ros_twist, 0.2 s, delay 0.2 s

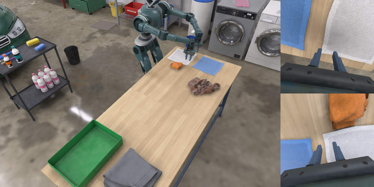R 552 -76 67, -4 0 -100, -100 -7 3, 33. L 543 114 63, -5 -1 -100, -100 -7 5, 34. Base. Camera 1280 -1814 1350, -45 56 -69, 80 60 -4

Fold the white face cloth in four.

right_twist: {linear: {x: 0.007, y: 0.013, z: -0.015}, angular: {x: 0.00, y: -0.01, z: -0.07}}
right_gripper: {position: 0.033}
left_twist: {linear: {x: -0.001, y: -0.008, z: -0.016}, angular: {x: -0.02, y: 0.05, z: -0.11}}
left_gripper: {position: 0.034}
cmd_vel: {linear: {x: 0.000, y: 0.000}, angular: {z: 0.00}}
